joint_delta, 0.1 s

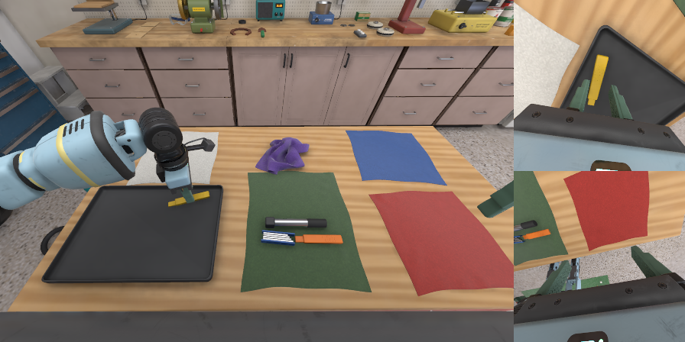R joints -3 93 48 128 107 -107 42, 323 -410 1098, 0 -1 -100, 0 -100 1, 110. L joints 95 40 -79 103 78 -92 -11, 487 187 907, 0 -1 -100, -95 -31 0, 36. Torso joints 446. Base. Head 0 49. Camera 169 0 1357, 66 0 -75, 0 -100 0

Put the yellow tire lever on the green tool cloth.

L489496493489487511491498 B500500500
